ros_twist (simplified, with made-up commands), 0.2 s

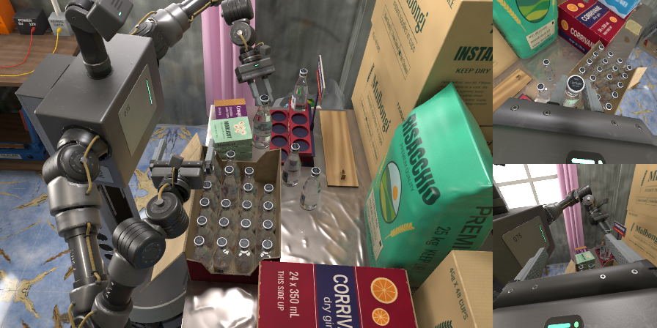R 327 -159 552, -11 99 -7, 99 12 11, 110. L 465 171 430, 45 -62 -65, -80 -60 1, 29. Base. Camera 585 -768 1279, -11 62 -78, 98 20 1

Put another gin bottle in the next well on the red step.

right_twist: {linear: {x: 0.000, y: 0.000, z: 0.000}, angular: {x: 0.00, y: 0.00, z: 0.00}}
right_gripper: {position: 0.110}
left_twist: {linear: {x: 0.121, y: 0.163, z: -0.037}, angular: {x: 0.00, y: 0.01, z: 0.69}}
left_gripper: {position: 0.000}
cmd_vel: {linear: {x: 0.000, y: 0.000}, angular: {z: 0.00}}
